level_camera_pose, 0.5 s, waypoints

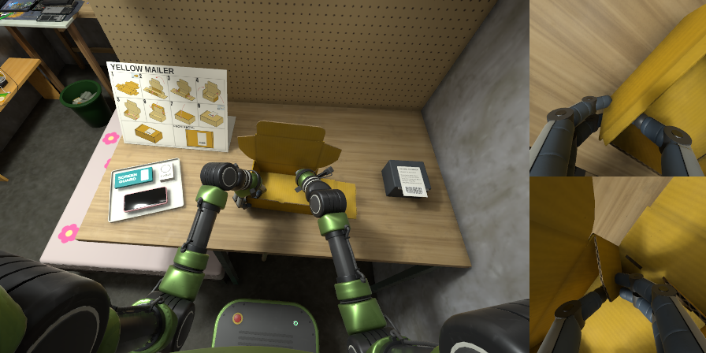R 141 796 452, 7 88 47, 57 35 -75, 0, tips 0 -8 145, 12 4 144, -12 9 147. L -47 799 388, 4 100 2, 88 -4 47, 12, tips 0 15 143, 12 -16 145, -12 -12 144. Base. Camera 829, 0 86 52, 100 0 0
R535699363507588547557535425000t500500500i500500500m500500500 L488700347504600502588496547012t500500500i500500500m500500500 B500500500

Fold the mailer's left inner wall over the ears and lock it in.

R535701363507588546557535425000t500529481i500474484m500493498 L487699347528596498584476548000t500480490i500517494m500511496
